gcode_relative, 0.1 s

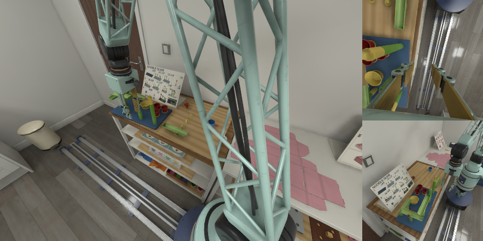R 679 260 216, 7 5 -100, -67 75 0, 55. Base. Head -20 43. Camera 57 182 666, 69 -25 -68, -34 -94 0

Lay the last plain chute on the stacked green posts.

G91 G1 X-11.5 Y-19.4 Z-6.1 A-0.6 B0.6 C0.1 S55.2
